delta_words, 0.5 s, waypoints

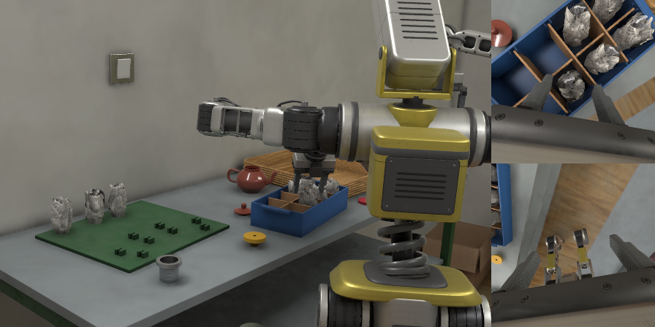R 507 281 1626, 0 100 0, 100 0 -8, 110. L 199 513 1715, -5 91 42, 99 0 12, 63. Base. Camera 619, 1 25 97, 100 -4 0

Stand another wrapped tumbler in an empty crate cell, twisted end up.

R right 0 L left 78 up 56 near 2 ccw 11 open 11 B500500500
